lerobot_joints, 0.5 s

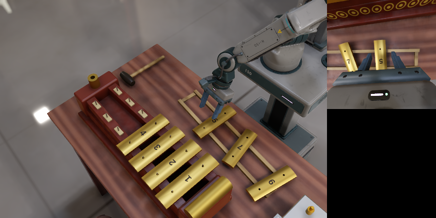R joints -60 35 -72 140 -93 -33 -78, 463 -10 963, 38 -2 -93, -4 -100 0, 57. Torso joints 558. Camera 1001 479 1970, -34 -49 -81, -76 64 -7
{"j1.pos": -60.3, "j2.pos": 35.3, "j3.pos": -72.3, "j4.pos": 139.5, "j5.pos": -92.9, "j6.pos": -32.8, "j7.pos": -78.0, "grip.pos": 52, "t1.pos": 558.3}

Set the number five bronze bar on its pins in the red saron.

{"j1.pos": -57.1, "j2.pos": 41.3, "j3.pos": -65.3, "j4.pos": 145.3, "j5.pos": -72.7, "j6.pos": -35.1, "j7.pos": -94.2, "grip.pos": 52, "t1.pos": 558.3}
